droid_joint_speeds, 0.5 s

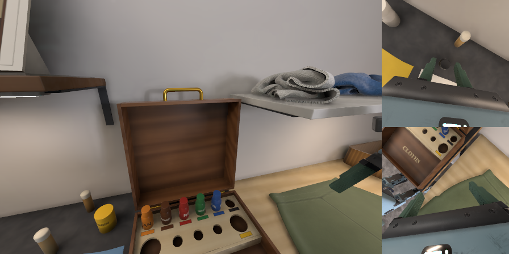R joints 58 88 15 129 123 -95 -13, 350 -336 179, 21 40 -89, 88 -47 -1, 110. L joints 140 99 -92 110 -103 78 -148, 456 593 75, 46 18 -87, 36 -93 1, 45. Torso joints 303. Base. Head -9 20. Camera 238 -14 395, 93 -14 -34, -15 -99 0

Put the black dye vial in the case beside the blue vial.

[0.00, 0.00, 0.00, 0.00, 0.00, 0.00, 0.00, 0.00, 0.00, 0.00, 0.00, -0.01, 0.00, 0.00, -0.01, 0.63, 0.000, 0.000, 0.000, 0.000, 0.00, 0.00]
